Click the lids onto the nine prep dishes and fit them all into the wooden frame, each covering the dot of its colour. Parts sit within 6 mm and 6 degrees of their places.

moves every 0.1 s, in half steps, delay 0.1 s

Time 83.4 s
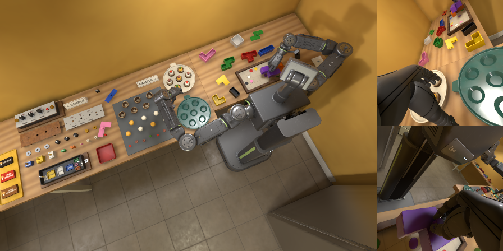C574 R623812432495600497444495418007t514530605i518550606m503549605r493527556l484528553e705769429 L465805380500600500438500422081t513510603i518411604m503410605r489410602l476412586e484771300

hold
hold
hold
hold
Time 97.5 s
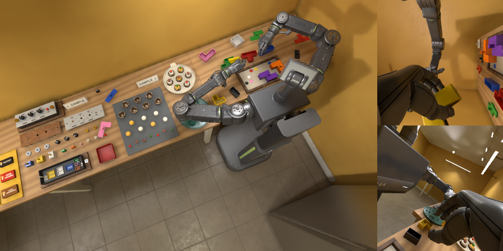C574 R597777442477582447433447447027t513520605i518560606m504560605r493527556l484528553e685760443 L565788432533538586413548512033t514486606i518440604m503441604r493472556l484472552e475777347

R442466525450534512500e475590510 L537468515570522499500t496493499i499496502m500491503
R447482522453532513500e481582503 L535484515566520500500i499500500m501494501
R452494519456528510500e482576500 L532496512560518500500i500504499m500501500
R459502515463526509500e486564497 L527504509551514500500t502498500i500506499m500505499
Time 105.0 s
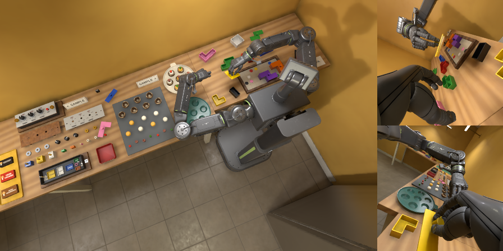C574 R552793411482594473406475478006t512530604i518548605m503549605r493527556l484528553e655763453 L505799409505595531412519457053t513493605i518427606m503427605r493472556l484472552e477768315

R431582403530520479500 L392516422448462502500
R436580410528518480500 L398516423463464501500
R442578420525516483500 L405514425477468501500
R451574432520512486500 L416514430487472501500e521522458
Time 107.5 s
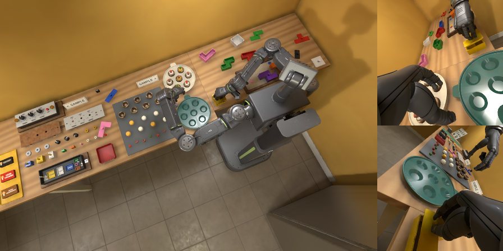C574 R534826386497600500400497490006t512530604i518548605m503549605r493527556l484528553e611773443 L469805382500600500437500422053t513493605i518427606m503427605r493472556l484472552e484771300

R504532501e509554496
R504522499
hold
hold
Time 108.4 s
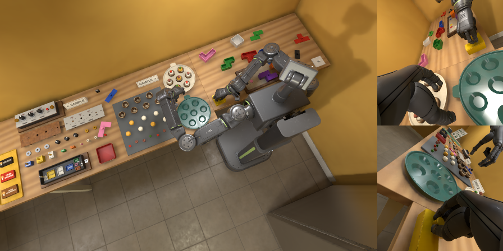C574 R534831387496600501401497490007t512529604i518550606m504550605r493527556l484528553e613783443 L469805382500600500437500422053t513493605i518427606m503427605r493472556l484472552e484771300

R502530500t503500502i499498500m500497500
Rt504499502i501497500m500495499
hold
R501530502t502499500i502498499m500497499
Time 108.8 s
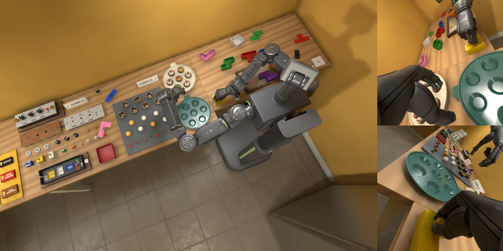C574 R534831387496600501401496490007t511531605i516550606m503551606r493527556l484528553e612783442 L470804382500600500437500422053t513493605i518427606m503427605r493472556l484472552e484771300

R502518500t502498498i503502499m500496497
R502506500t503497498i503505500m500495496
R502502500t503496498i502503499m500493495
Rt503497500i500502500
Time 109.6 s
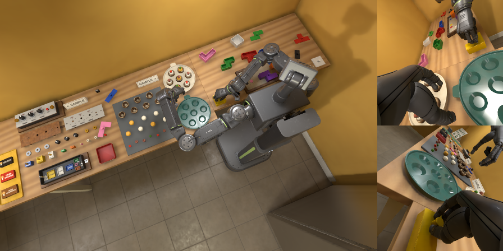C574 R534831387497600501401497490009t516527604i518551605m504546603r493527556l484528553e613783443 L469805382500600500437500422053t513493605i518427606m503427605r493472556l484472552e484771300

Rt494495499i500507500m500509501
R502502499t493490499i500508500m501508499
Rt496488498m501508499
Rt500490498i501508499m501508498
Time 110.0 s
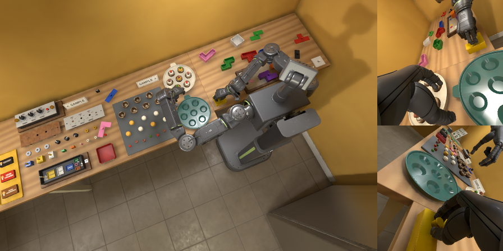C574 R534831387497600501401497490017t510524603i517553605m504554605r493527556l484528553e613783443 L469805382500600500437500422053t513493605i518427606m503427605r493472556l484472552e484771300

Rt504492499i501508499m500505498
Rt505502501i501508498m500502498
Rt503506502i501505500
Rt502510502i500500501m500499501
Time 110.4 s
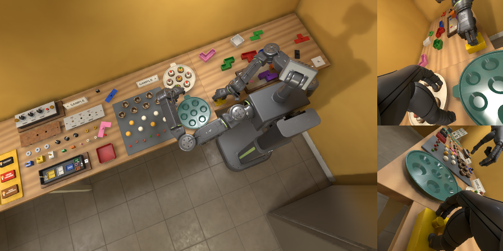C574 R534831387497600500401497490035t512514602i518562604m504561603r493527556l484528553e613784443 L469805382500600500437500422053t513493605i518427606m503427605r493472556l484472552e484771300

Rt504517500i499497501
Rt504519499i499496501
Rt504517498
Rt502507498
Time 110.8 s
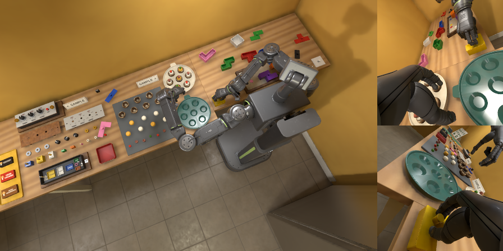C574 R534831387497600501401497490020t515528604i518561605m504560604r493527556l484528553e613783443 L469805382500600500437500422053t513493605i518427606m503427605r493472556l484472552e484771300

Rt499494500
Rt496483501
R500500498t496483501
R495496497499492498500t498491501i501499500e495504497
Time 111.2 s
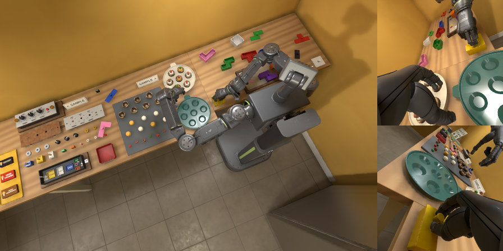C574 R534831387497600500401497490018t515529603i517560605m504560604r493527556l484528553e613783443 L469805382500600500437500422053t513493605i518427606m503427605r493472556l484472552e484771300

R489492495500484494500t498493501e492514492
R491492496500466494500e500526494
R497494497501450496500t500500501e507522498
R502498499500434500500t500502500i499500500m499500501
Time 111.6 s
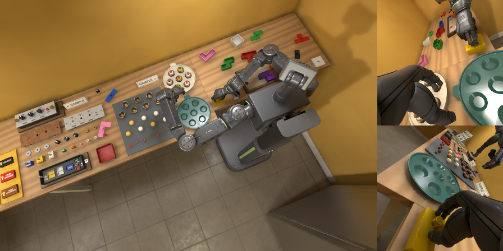C574 R533830386500600500402500482029t513518604i518559605m504560604r493527556l484528553e612785442 L469805382500600500437500422053t513493605i518427606m503427605r493472556l484472552e484771300

R504498501500426502500
R504498501500422502500
R502498500500422502500
R502498500500426502500
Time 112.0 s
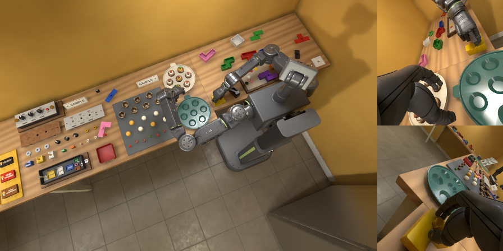C574 R533830386500600500417500444027t513520604i517559605m504560605r493527556l484528553e613785442 L469805382500600500437500422053t513493605i518427606m503427605r493472556l484472552e484771300

R502498499500432500500
R502500499500448500500
R502498499500464500500
R502500499500480502500
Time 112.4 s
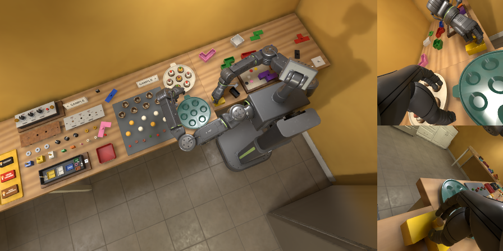C574 R533830387500600500446500416027t513520604i517559605m503560605r493527556l484528553e610786440 L469805382500600500437500422053t513493605i518427606m503427605r493472556l484472552e484771300

hold
hold
hold
R502498499t500506500i500494500m500493500
Rt500510500i500492500m500491500
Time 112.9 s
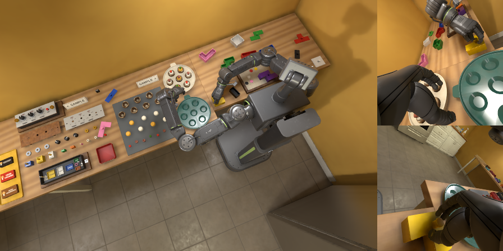C574 R533830387499600499454499411027t513520604i517559605m503560605r493527556l484528553e609787439 L469805382500600500437500422053t513493605i518427606m503427605r493472556l484472552e484771300

Ri500491500m500490500
Ri500494500
hold
Rt500503500i500497499m500497500
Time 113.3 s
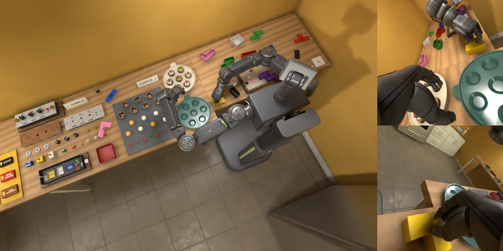C574 R533830386499600499454499411010t513528604i517551606m503551605r493527556l484528553e609787439 L469805382500600500437500422053t513493605i518427606m503427605r493472556l484472552e484771300

Rt499505500i500496499m500496500
Rt499506499i501495498m500495499
Rt499507498m500495498
Rt500508498i500495498m500495497
Rt500509497m500496496
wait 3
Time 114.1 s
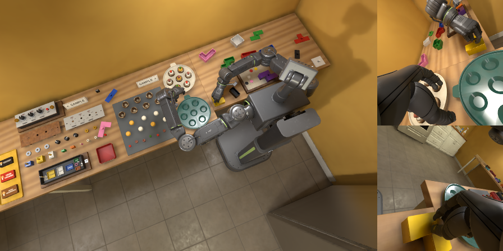C574 R533830387499600499454499411006t512530605i518548605m503549605r493527556l484528553e609787439 L469805382500600500437500422053t513493605i518427606m503427605r493472556l484472552e484771300

R502490499
R502480499
R502460499
R502442499
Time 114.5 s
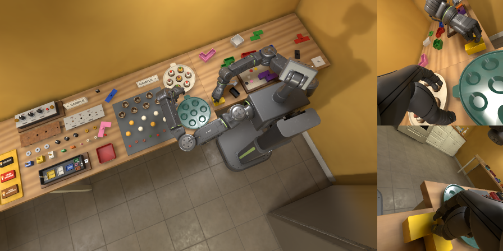C574 R533828387499600499454499411006t512530605i518548605m503550604r493527556l484528553e609787439 L469805382500600500437500422053t513493605i518427606m503427605r493472556l484472552e484771300

R502426499e492452506
R504418499500502498500e492432508
R504414501500514498500e501422513
R504418501500528500500e511416515
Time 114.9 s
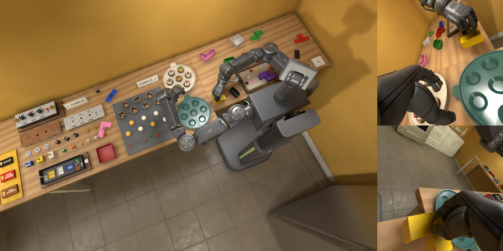C574 R533816387500600500453500412006t512530605i518548605m503550604r493527556l484528553e608779441 L469805382500600500437500422053t513493605i518427606m503427605r493472556l484472552e484771300

R507430504500550502500e526416519
R511446507500568502500
R518466511500584502500
R523482514500590502500
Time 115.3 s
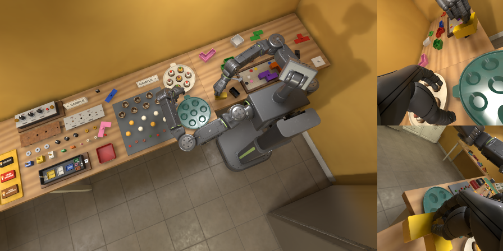C574 R534805388499600500429500430006t512530605i518548605m503550604r493527556l484528553e612765444 L469805382500600500437500422053t513493605i518427606m503427605r493472556l484472552e484771300

R530492520500592502500
R535496523500590502500
R540498529500586500500
R545498534500580500500
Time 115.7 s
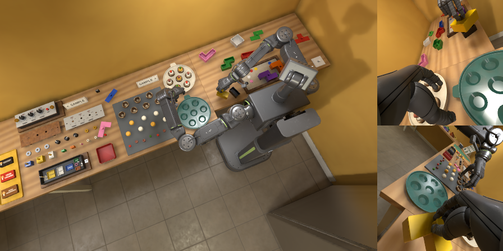C574 R538804391499600501403499477006t512530605i518548605m503550604r493527556l484528553e618753445 L469805382500600500437500422053t513493605i518427606m503427605r493472556l484472552e484771300

R550498539502574500500e522470501
R553498542501568502500e527466500
R555498543502564500500e526458496
R557498543500560500500e526444488
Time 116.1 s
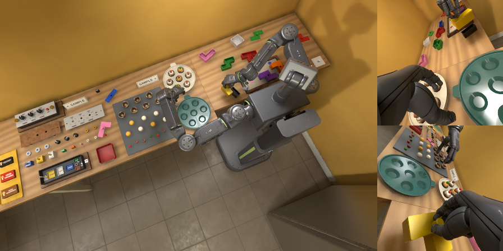C574 R547804398498600502402498520006t512530605i518548605m503550604r493527556l484528553e623747446 L469805382500600500437500422053t513493605i518427606m503427605r493472556l484472552e484771300

R557498543500558498500e525428482
R557500543500556498500e523418473
R557500543502552499500e522426470
R557500543502550499500e524434471
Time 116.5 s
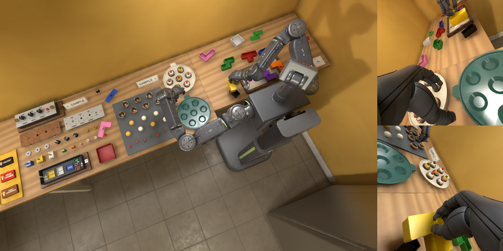C574 R556804406499600503414498551006t512530605i518548605m503550604r493527556l484528553e628737444 L469805382500600500437500422053t513493605i518427606m503427605r493472556l484472552e484771300

R557498545502548499500e523442473
R557498545500548498500e524444471
R557498545500546498500e524448471
R557498543500544500500e525450467
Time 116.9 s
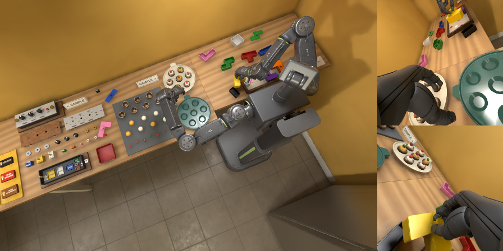C574 R565804414500600504432497574006t512530605i518548605m503550604r493527556l484528553e632726439 L469805382500600500437500422053t513493605i518427606m503427605r493472556l484472552e484771300

R557498543500544500500e523454466
R557498543502542499500e521456466
R555498543502542499500e520460468
R555498543502540499500e522470477
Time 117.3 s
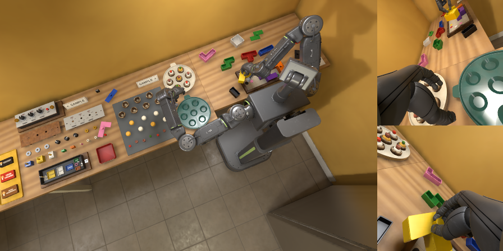C574 R575804421500600504453497588006t512530605i518548605m503550604r493527556l484528553e637718434 L469805382500600500437500422053t513493605i518427606m503427605r493472556l484472552e484771300

R555498543500540498500e522472479
R557500545500538498500e522474477
R557500545500538498500e525480482
R557498545502536500500e529490491
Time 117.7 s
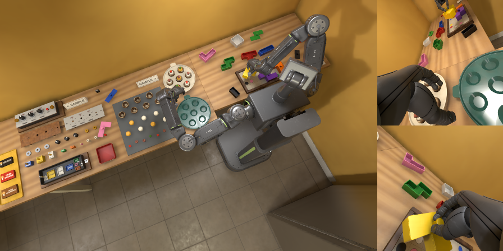C574 R584804429502600504475497597006t512530605i518548605m503550604r493527556l484528553e642713430 L469805382500600500437500422053t513493605i518427606m503427605r493472556l484472552e484771300

R557498543502536500500e533498500
R557498543502536500500
R555500543500534498500
R555498543500534498500
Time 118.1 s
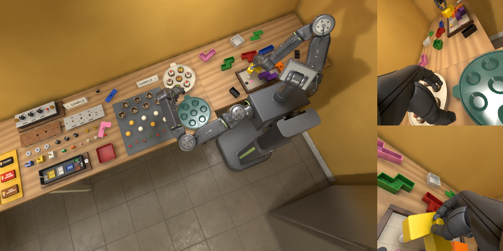C574 R594804437502600504497496600006t512530605i518548605m503550604r493527556l484528553e648712429 L469805382500600500437500422053t513493605i518427606m503427605r493472556l484472552e484771300

R555498543500534498500
R555498543502534499500
R550500539502534499500e523502499
R545504536502532500500e508492492
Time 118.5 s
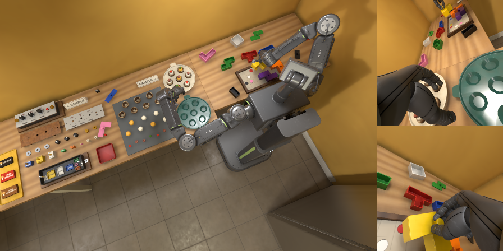C574 R603804444504600503517496599006t512530605i518548605m503550604r493527556l484528553e655713430 L469805382500600500437500422053t513493605i518427606m503427605r493472556l484472552e484771300

R540512531502530500500e491488487
R535520525500528500500e484494496
R528530519500524498500
R523536516500520498500
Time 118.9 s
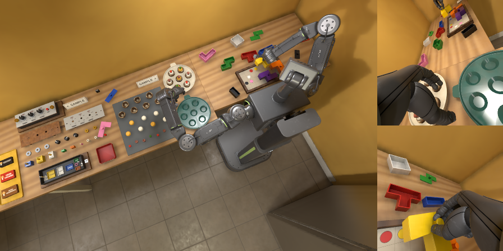C574 R609806450504600503534496594006t512530605i518548605m503550604r493527556l484528553e655712429 L469805382500600500437500422053t513493605i518427606m503427605r493472556l484472552e484771300

R517532513
R513524507502508500500
R508512502
hold
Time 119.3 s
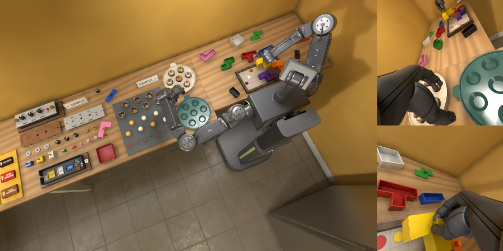C574 R612811452505600503541495591006t512530605i518548605m503550604r493527556l484528553e653715432 L469805382500600500437500422053t513493605i518427606m503427605r493472556l484472552e484771300

hold
hold
R500520500496498507500
R500540502493496513500
R500550502
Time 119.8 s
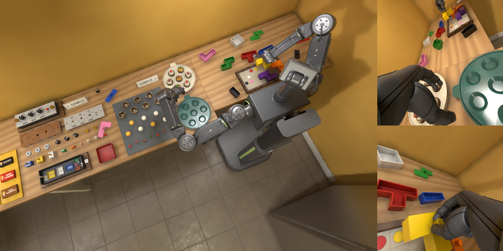C574 R612812452504600503541495591006t512530605i518548605m503550604r493527556l484528553e652715433 L469805382500600500437500422053t513493605i518427606m503427605r493472556l484472552e484771300

R502544500
R503536497499498504500
R504532493501498502500
R504532493
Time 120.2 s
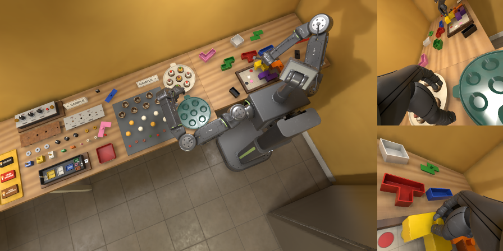C574 R612821452499600500540500592006t512530605i518548605m503550604r493527556l484528553e652721437 L469805382500600500437500422053t513493605i518427606m503427605r493472556l484472552e484771300

R505530495
R502524499e494526517
R502518500500502500500
hold
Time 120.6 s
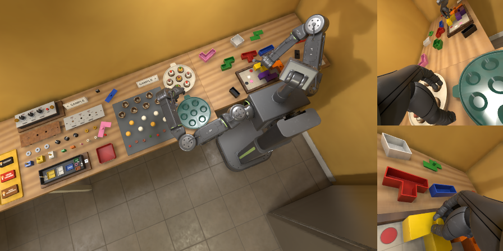C574 R612826451499600501540500592006t512530605i518548605m503550604r493527556l484528553e650725440 L469805382500600500437500422053t513493605i518427606m503427605r493472556l484472552e484771300

R502504500
hold
hold
hold
hold
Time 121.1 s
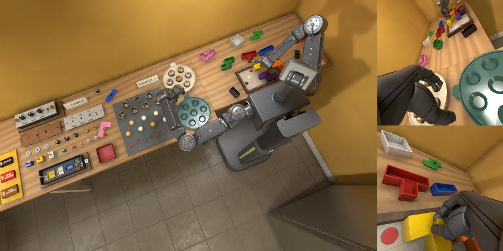C574 R612827452499600501540500592006t512530604i518548605m503550604r493527556l484528553e650727441 L469805382500600500437500422053t513493605i518427606m503427605r493472556l484472552e484771300

Rt501493500i500507500m500506500
Rt501483500i499508500m500508499
Rt503481498i499508499m500508498
Rt501487499i499508499m500510499
Rt499500500i500507500m500505501
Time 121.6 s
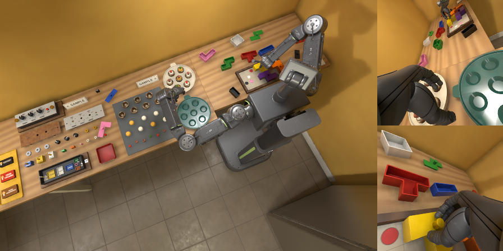C574 R612827452499600501540500592029t514515604i517555604m503557603r493527556l484528553e650727441 L469805382500600500437500422053t513493605i518427606m503427605r493472556l484472552e484771300

Rt498505501i500504501m501502502
Rt499507501m501499502
hold
Ri500499501
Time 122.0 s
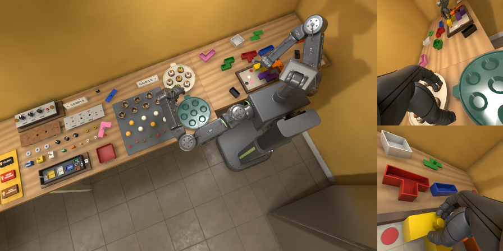C574 R612827452499600501540500592030t513518605i517560605m503561605r493527556l484528553e650727441 L469805382500600500437500422053t513493605i518427606m503427605r493472556l484472552e484771300

hold
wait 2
R502482499
R504464499
R509444504500502500500
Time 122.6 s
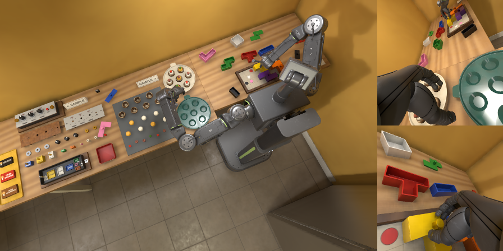C574 R612826452499600501540500592028t513520605i517560606m503560605r493527556l484528553e650726441 L469805382500600500437500422053t513493605i518427606m503427605r493472556l484472552e484771300

R520438511
R537450524500504500500e572482477
R556472539500504500500e601518492
R581490557500506500500e635560503
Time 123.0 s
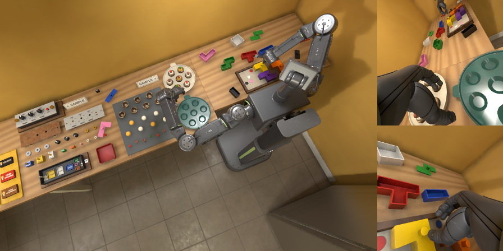C574 R615817454499600501542500591028t513520605i517560606m503560605r493527556l484528553e659721437 L469805382500600500437500422053t513493605i518427606m503427605r493472556l484472552e484771300

R600498572500508500500e658588496
R613500577500510500500e660600480
R617502578500510498500e643600465
R617500578500510498500e620594456
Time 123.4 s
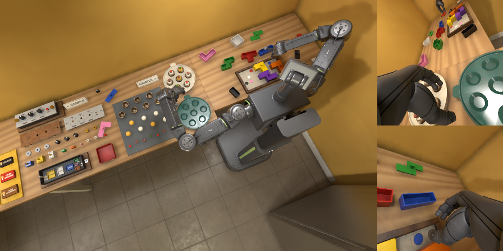C574 R632816466498600500545501589027t513520605i517560606m503560605r493527556l484528553e684733435 L469805382500600500437500422053t513493605i518427606m503427605r493472556l484472552e484771300

R616500580500510498500e601584451
R618500581500510498500e580574452
R618500581502510499500e565568454
R618500583502510499500e551568461
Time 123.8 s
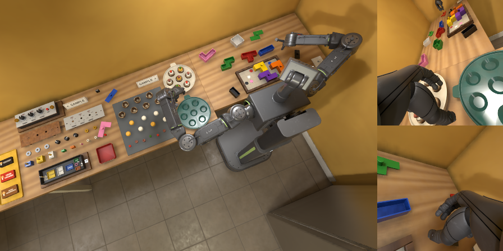C574 R651816480499600499550502586027t513520605i517560606m503560605r493527556l484528553e703748427 L469805382500600500437500422053t513493605i518427606m503427605r493472556l484472552e484771300

R616500582502510499500e536566472
R616498582500510498500e526556480
R616500580502510499500
R616506580502510499500
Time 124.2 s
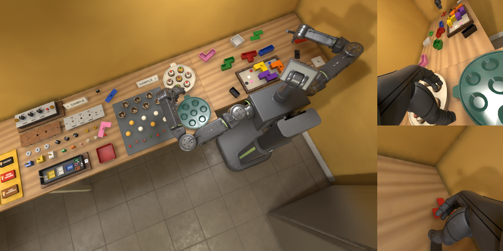C574 R671816494499600499555502583027t513520605i517560606m503560605r493527556l484528553e711759421 L469805382500600500437500422053t513493605i518427606m503427605r493472556l484472552e484771300

R612518579503510497500
R600538572503508497500e486512521
R584556562502506499500e484518525
R559556544502504499500e487522519
